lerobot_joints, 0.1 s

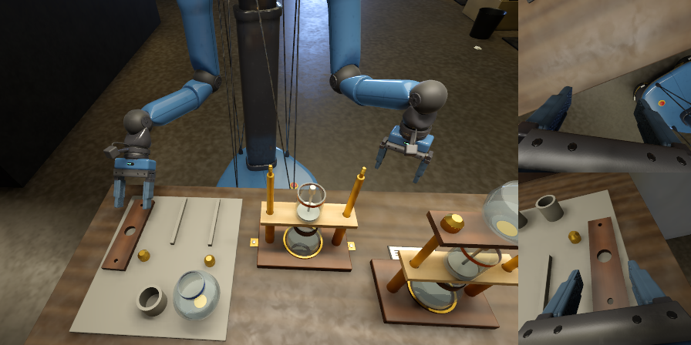R joints 37 -7 108 21 -56 152, 496 -443 54, 74 -18 -64, -24 -97 0, 69. L joints 11 15 101 1 -111 124, 521 300 79, 9 0 -100, -71 -70 -6, 94. Torso joints 621. Base. Camera 983 -155 648, -67 9 -74, 15 99 -2
{"right_j1.pos": 36.8, "right_j2.pos": -6.7, "right_j3.pos": 108.0, "right_j4.pos": 21.4, "right_j5.pos": -55.6, "right_j6.pos": 152.4, "right_grip.pos": 73, "left_j1.pos": 11.4, "left_j2.pos": 14.6, "left_j3.pos": 101.3, "left_j4.pos": 1.2, "left_j5.pos": -110.8, "left_j6.pos": 123.6, "left_grip.pos": 100, "t1.pos": 621.2, "forward.pos": 0.0, "left.pos": 0.0, "turn_left.pos": 0.0}

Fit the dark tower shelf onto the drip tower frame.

{"right_j1.pos": 36.6, "right_j2.pos": -6.4, "right_j3.pos": 106.2, "right_j4.pos": 21.6, "right_j5.pos": -54.2, "right_j6.pos": 152.0, "right_grip.pos": 73, "left_j1.pos": 11.3, "left_j2.pos": 14.7, "left_j3.pos": 101.3, "left_j4.pos": 1.2, "left_j5.pos": -110.8, "left_j6.pos": 123.6, "left_grip.pos": 100, "t1.pos": 621.2, "forward.pos": 0.0, "left.pos": 0.1, "turn_left.pos": 0.0}
